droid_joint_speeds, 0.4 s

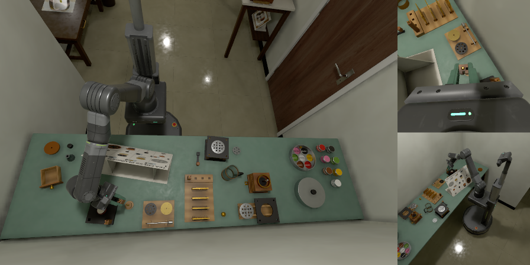R joints 15 48 66 41 65 -98, 662 -77 1001, 25 55 -80, 91 -42 0, 19. Torso joints 512. Base. Camera 700 159 2003, -37 15 -92, 5 99 14

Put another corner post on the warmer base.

[0.26, 0.45, -0.35, -0.07, 0.40, -0.67, 1.00, 0.000, 0.000, 0.000, 0.000]
